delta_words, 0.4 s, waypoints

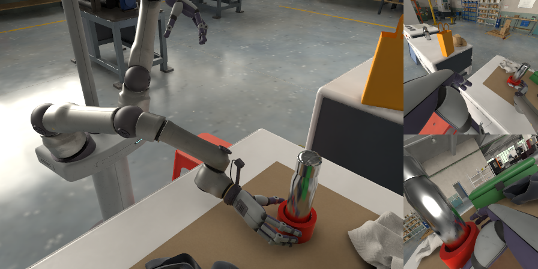R 235 687 610, 94 33 0, 3 -8 -100, 106, tips 17 -20 132, 29 117 136, 6 116 137, -17 112 133. L -55 326 1079, -5 82 -57, -96 -20 -21, 106, tips 17 12 136, 28 -115 137, 6 -116 138, -18 -116 134. Camera 738, 0 56 83, 100 0 0

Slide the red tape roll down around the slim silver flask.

R left 47 up 35t500499498i500506497m500508497r499512496 L right 0
